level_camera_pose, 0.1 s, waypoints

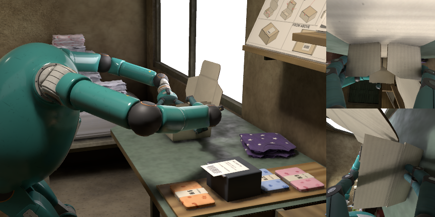R 113 458 1534, -17 26 95, 34 92 -19, 102, tips 0 -57 145, 12 62 146, -12 61 145. L 44 521 1724, 24 45 -86, 96 -1 26, 126, tips 0 90 135, 12 -78 143, -12 -78 143. Base. Camera 571, 0 27 96, 100 0 0
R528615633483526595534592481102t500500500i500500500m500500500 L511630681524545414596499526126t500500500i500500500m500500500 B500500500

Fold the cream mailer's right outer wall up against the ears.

R529615630476504597530595503095t500502500i500496501m500495501 L511631681523545414597500526126t500489506i500507502m500509503 B500499500
